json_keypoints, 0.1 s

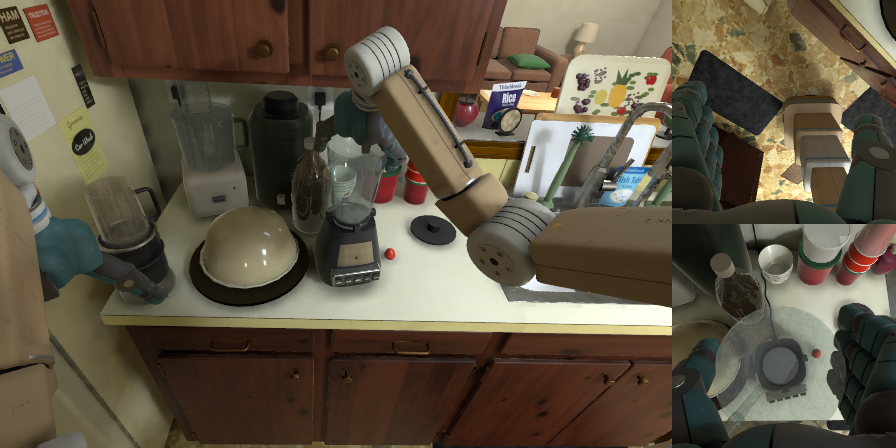R 714 -326 356, 47 -38 -79, -62 -79 1, 129, tips 0 -86 180, 43 68 183, 14 68 183, -14 69 183, -43 68 183. L 653 242 255, 0 0 -100, 0 -100 0, 156, tips 0 97 180, 43 -93 183, 14 -93 183, -14 -93 183, -43 -93 183. Camera 200 164 699, 59 -51 -62, -62 -79 5
{"right": {"points": [657.5, -279.8, 451.2, 760.3, -267.3, 355.2, 668.6, -384.4, 357.0], "thumb": [0.0, -86.1, 180.3], "index": [42.7, 68.5, 183.3], "middle": [14.2, 68.5, 183.3], "ring": [-14.2, 68.5, 183.3], "little": [-42.7, 68.5, 183.3]}, "left": {"points": [653.2, 242.2, 374.9, 653.0, 154.2, 254.7, 652.9, 330.6, 255.0], "thumb": [0.0, 96.6, 180.2], "index": [42.7, -93.4, 183.4], "middle": [14.2, -93.4, 183.4], "ring": [-14.2, -93.4, 183.4], "little": [-42.7, -93.4, 183.4]}}

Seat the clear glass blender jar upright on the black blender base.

{"right": {"points": [657.2, -279.6, 454.2, 762.4, -264.0, 358.4, 666.3, -387.0, 360.0], "thumb": [0.0, -91.0, 181.3], "index": [42.7, 75.5, 183.3], "middle": [14.2, 75.5, 183.3], "ring": [-14.2, 75.5, 183.3], "little": [-42.7, 75.5, 183.3]}, "left": {"points": [653.1, 242.4, 375.1, 652.8, 154.3, 255.0, 652.7, 330.7, 255.1]}}
